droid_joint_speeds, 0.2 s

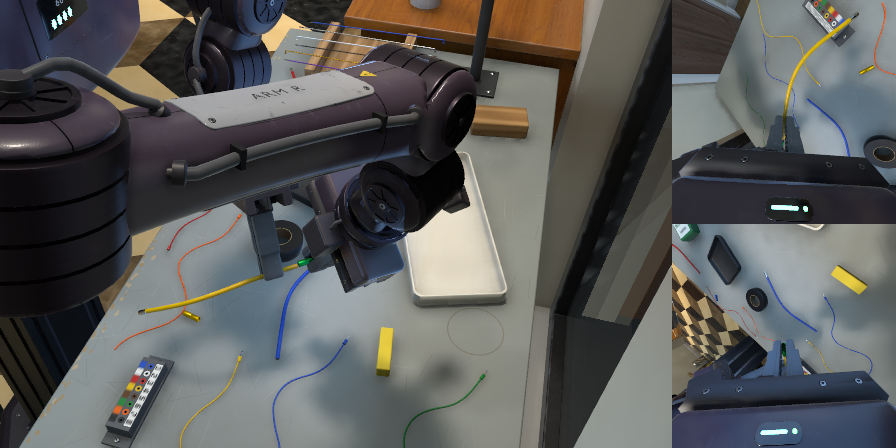R joints 98 29 -110 94 -71 37 112, 395 -70 149, -47 24 -85, 56 -67 -50, 6. L joints 105 10 -115 124 -46 -24 57, 350 -95 148, 30 -41 -86, -56 66 -50, 4. Torso joints 716. Base. Camera 545 -538 699, -19 67 -71, 96 27 0

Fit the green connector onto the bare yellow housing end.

[0.01, 0.05, 0.00, 0.06, 0.00, -0.01, 0.00, 1.00, 0.00, 0.00, 0.00, 0.00, 0.00, 0.00, 0.00, 1.00, 0.000, 0.000, 0.000, 0.00]
